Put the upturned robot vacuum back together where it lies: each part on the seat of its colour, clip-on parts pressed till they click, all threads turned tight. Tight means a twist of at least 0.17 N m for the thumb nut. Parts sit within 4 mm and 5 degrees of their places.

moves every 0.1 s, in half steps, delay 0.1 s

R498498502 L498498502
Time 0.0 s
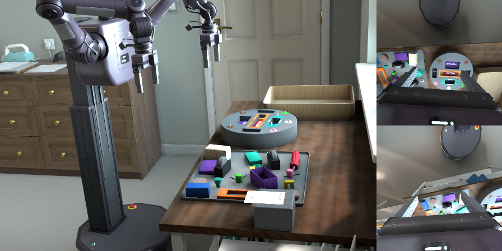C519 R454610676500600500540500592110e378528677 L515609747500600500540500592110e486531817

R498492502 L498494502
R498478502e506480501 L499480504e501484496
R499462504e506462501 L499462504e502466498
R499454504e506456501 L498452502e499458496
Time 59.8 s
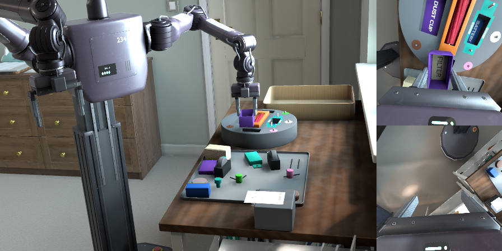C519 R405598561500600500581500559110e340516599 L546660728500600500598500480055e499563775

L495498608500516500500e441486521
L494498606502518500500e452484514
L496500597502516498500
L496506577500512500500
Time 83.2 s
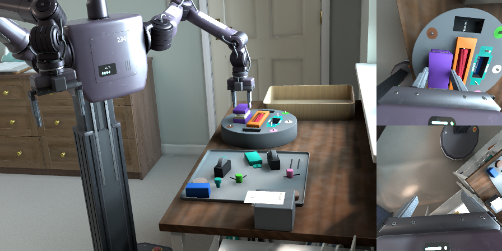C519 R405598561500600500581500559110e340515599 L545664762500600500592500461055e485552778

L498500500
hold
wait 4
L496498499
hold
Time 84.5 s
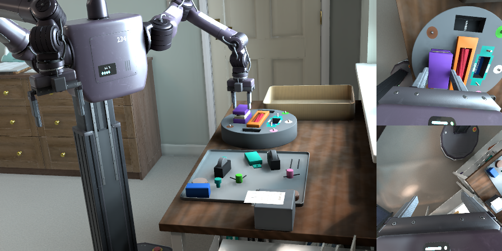C519 R405598561500600500581500559110e340515599 L545665762500600500592500462055e486553778

L498514500e502512502
L498520500
L496526501
L498528500
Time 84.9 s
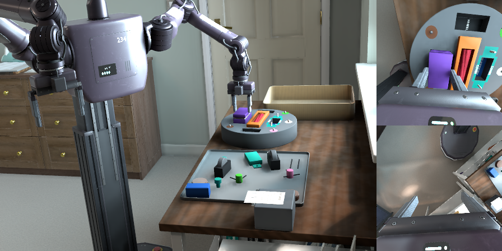C519 R405598561500600500581500559110e340516599 L544669762500600500592500462055e487555778

L496532501
L498534502
L498532502
L497524503
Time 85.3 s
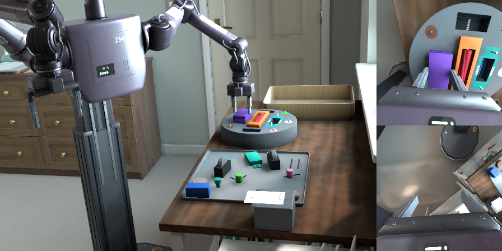C519 R403598561500600500581500559110e340516599 L544669762501600501592500462055e488555778

L497514503
L496506501
L496502501
L498500500
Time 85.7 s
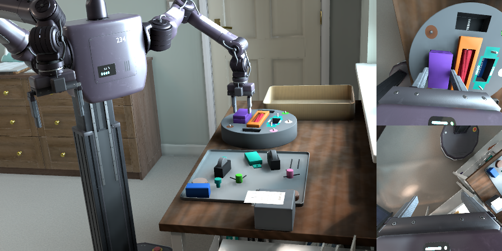C519 R405598561500600500581500559110e340516599 L545669762500600500592500462055e488555778

hold
hold
hold
L496500501498500500510
L496500501498500500506
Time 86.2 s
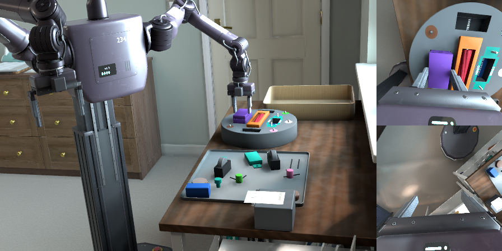C519 R405598561500600500581500559110e340516599 L545669762500600500592500462055e487554778

hold
hold
hold
L498500500500500500500
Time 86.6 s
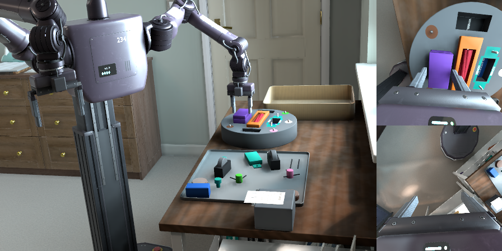C519 R405598561500600500581500559110e340516599 L544669762500600500592500462061e487554778

L500494500
L500482498
L497474486500504500500
L496468470500508500500e492496502
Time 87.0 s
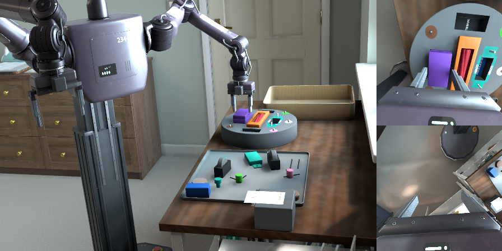C519 R405598561500600500581500559110e340516599 L545667761500600500592500461061e487554778

L495472448500512500488
L494486424500518500500
L492498406500524500500
L488500398500526500500
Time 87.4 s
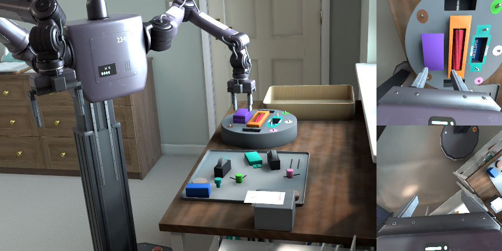C519 R405598561500600500581500559110e340516599 L544663745500600500586500448049e490553777

L486500397500526500500e544518486
L482500399500526500500
L480498400498526500500
L476498401498526500500
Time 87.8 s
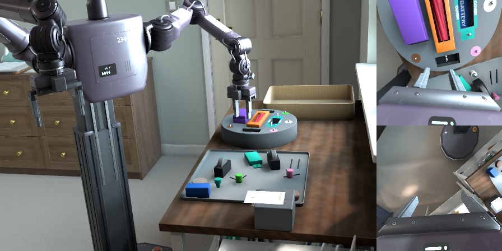C519 R405598561500600500581500559110e340516599 L541663722500600500573500432049e501557773

L474498401500526500500
L473498402500526500500
L471500402500526500500
L469500402500526500500
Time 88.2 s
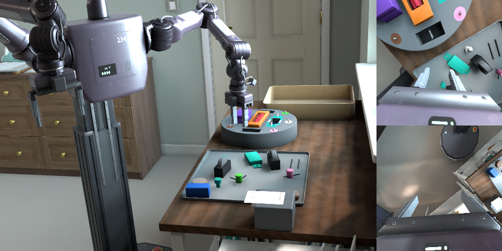C519 R405598561500600500581500559110e340516600 L535663699500600500558500419049e516562763

L465500405500524500500
L462500408498524500500
L460502408498526500500
L456506409500526500500
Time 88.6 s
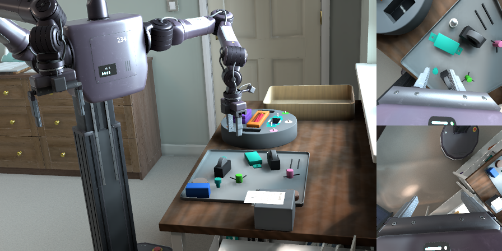C519 R405598561500600500581500559110e340516600 L529663681500600500543500410049e526568752

L456512409500526498500e548532400
L454518410500526500500e541528395
L450522411500526500500
L446526413500526500500
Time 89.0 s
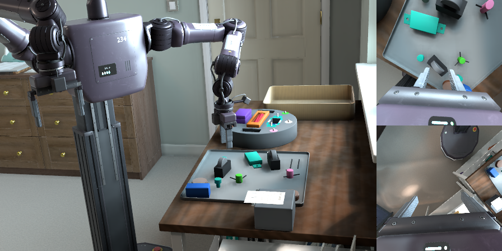C519 R405598561500600500581500559110e340516600 L519667660500600500524500403049e537575730

L443528416498526500500e510520385
L441530417498526500500e501512383
L441530417498526498500e492504379
L439528417500526500500e480512381
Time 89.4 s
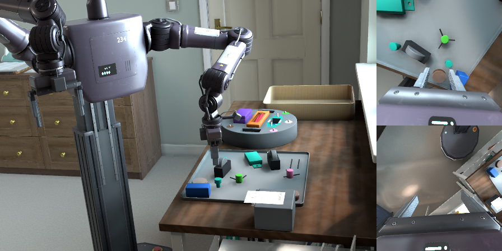C519 R405598561500600500581500559110e340516600 L505675638500600500501500400049e539580698

L440524423500524500500e474518397
L443520435498522500500e469518415
L456516450498516500500
L473510471498510500500
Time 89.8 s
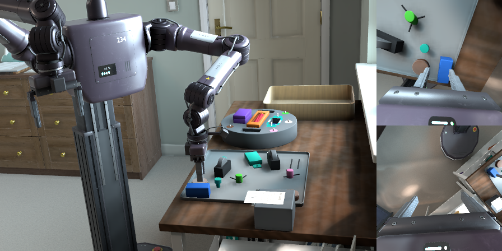C519 R404598561500600500581500559110e340516600 L494679624500600500486500401049e534583682

L487506488
L495502497500502500500
hold
hold
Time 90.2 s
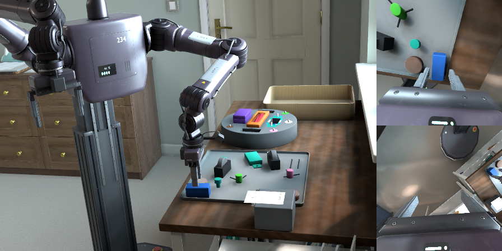C519 R404598561500600500581500559110e340516600 L491680621500600500483500402049e532585676

hold
hold
L501500504
L503500505
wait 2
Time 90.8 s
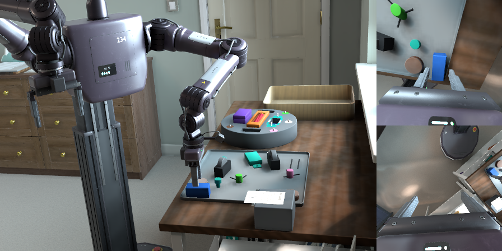C519 R404598561500600500581500559110e340516600 L492681621500600500483500401049e532585676

hold
L501514504
L501528506
L501528504
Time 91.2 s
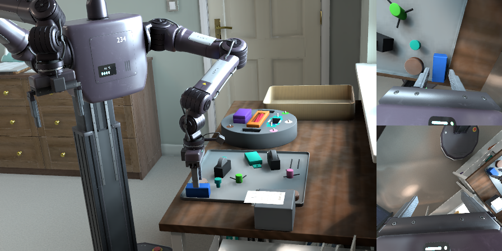C519 R404598561500600500581500559110e340516600 L492683621500600500483500401049e532585676

L500518502
L500508502
L500502502
hold
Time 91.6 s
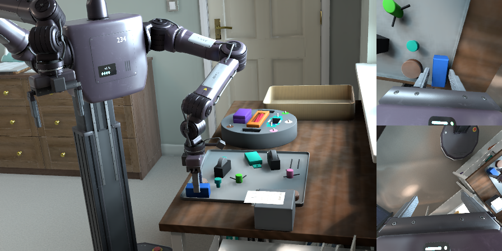C519 R404598561500600500581500559110e340516600 L492687621500600500483500401049e531588676

L498498502500500500460
L498498502500500500460
L500498502498500500460
hold
L501500504500500500464
hold
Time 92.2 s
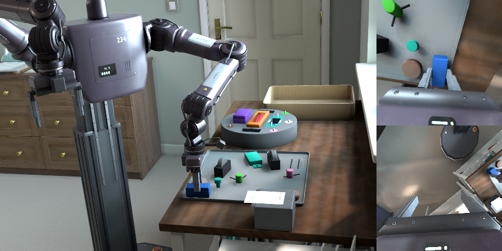C519 R404598561500600500581500559110e340516600 L492687621500600500483500401036e531588677

L500494502
L500486502
L500464502
L501436506e510458500
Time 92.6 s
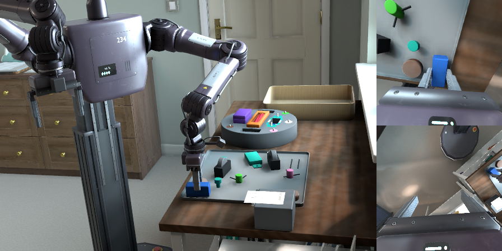C519 R404598561500600500581500559110e340516600 L492685622500600500483500401035e531587677

L510414516500496500500e519434510
L522408534500490500500e525414529
L537422556500484500500e527414549
Re503500497 L549444573500478500500e527444578
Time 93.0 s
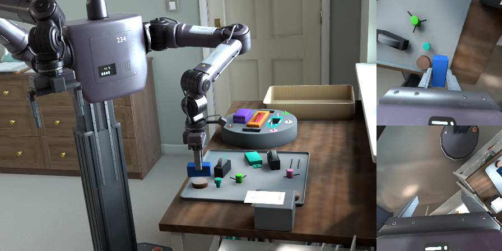C519 R404598561500600500581500559110e340516600 L497665628500600499490499400035e537569684

L556468586500474500500e524478603
L561486591500474500500e516494611
L563496591502472500500
L561500591502472500500
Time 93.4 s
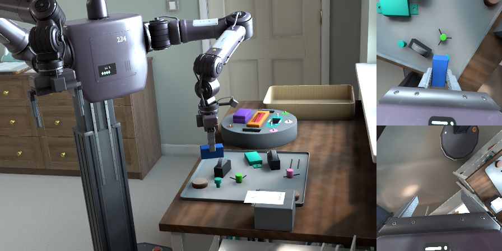C519 R405598561500600500581500559110e340516599 L508661645500600499508499400035e541566703

L560500589500474500500
L560498589500474500500
L560498589500472500500
L560498589500472500500
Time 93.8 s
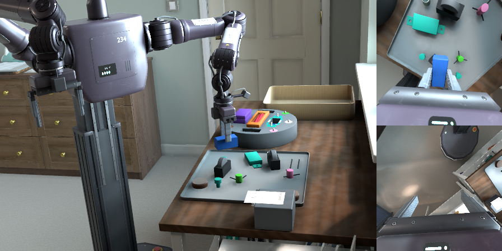C519 R405598561500600500581500559110e340516600 L522661665500600500529500404035e537568730

L561498591502472500500
L561498591502472500500
L560498589500474498500
L558498590500474498500
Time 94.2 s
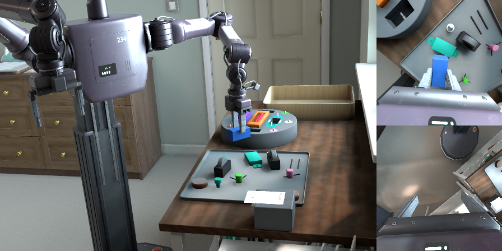C519 R405598561500600500581500559110e340516599 L536661686500600500549500413035e526570752

L558498590500472500500
L558498590500472500500e463490537
L558498590502472500500e469480527
L560496587502472500500
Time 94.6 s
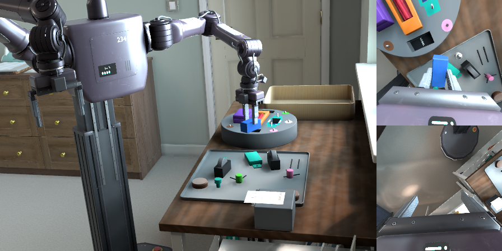C519 R405598561500600500581500559110e340516599 L549661706499600500566500425035e514569765

L560496587500474498500
L558498590500474498500
L558498590500472500500
L558496590502472500500e503486495
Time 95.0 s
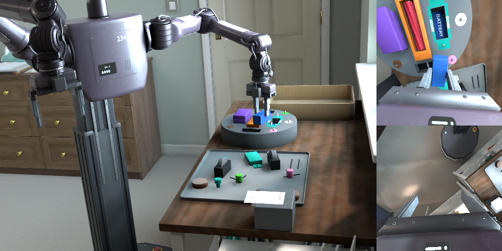C519 R405598562500600500581500559110e340515599 L564661728499600499582500443035e509566769

L555498584502474498500
L551498577502476498500
L542504561500480500500
L525514542500488500500
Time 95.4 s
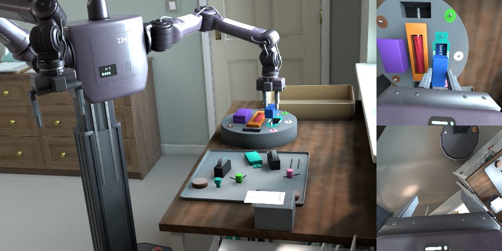C519 R405598562500600500581500559110e340516600 L576662745500600500591500459035e511565767

L513520524502494498500
L504522509
L498520502
L496510501500500500500
